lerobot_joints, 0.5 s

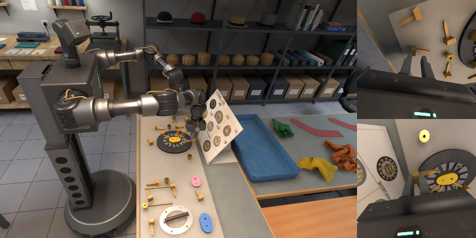R joints 96 6 -116 55 -72 20 51, 648 -148 101, -1 0 -100, -100 0 1, 14. L joints 97 14 -115 79 -68 11 -55, 585 150 83, -1 0 -100, -51 -86 1, 24. Torso joints 748. Base. Camera 328 -964 904, 20 77 -61, 98 -20 7
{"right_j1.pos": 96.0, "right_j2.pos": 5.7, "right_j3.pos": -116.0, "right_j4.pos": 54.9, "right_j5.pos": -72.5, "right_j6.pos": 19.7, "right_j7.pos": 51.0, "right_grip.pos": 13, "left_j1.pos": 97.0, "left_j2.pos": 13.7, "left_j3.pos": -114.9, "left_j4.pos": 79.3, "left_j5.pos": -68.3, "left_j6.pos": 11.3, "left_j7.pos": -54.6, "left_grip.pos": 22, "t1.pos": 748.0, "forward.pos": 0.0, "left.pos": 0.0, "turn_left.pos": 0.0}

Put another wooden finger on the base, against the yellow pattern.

{"right_j1.pos": 91.4, "right_j2.pos": -4.1, "right_j3.pos": -120.4, "right_j4.pos": 38.2, "right_j5.pos": -71.2, "right_j6.pos": 24.5, "right_j7.pos": 60.6, "right_grip.pos": 7, "left_j1.pos": 95.2, "left_j2.pos": 14.0, "left_j3.pos": -115.2, "left_j4.pos": 77.4, "left_j5.pos": -67.8, "left_j6.pos": 10.0, "left_j7.pos": -51.7, "left_grip.pos": 22, "t1.pos": 746.2, "forward.pos": 0.1, "left.pos": 0.0, "turn_left.pos": 0.0}
